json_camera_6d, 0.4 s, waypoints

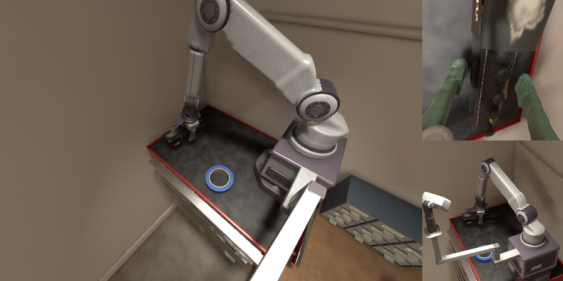R -109 -49 669, -20 39 90, -50 -83 25, 70. Camera 543, 0 -65 -76
{"arm": {"position": [-0.109, -0.049, 0.669], "rotation": [-0.843, 0.400, -0.360, -0.501, -0.827, 0.254], "gripper": 0.070}}

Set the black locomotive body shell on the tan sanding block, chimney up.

{"arm": {"position": [-0.111, -0.040, 0.679], "rotation": [-0.782, 0.472, -0.407, -0.584, -0.783, 0.213], "gripper": 0.070}}
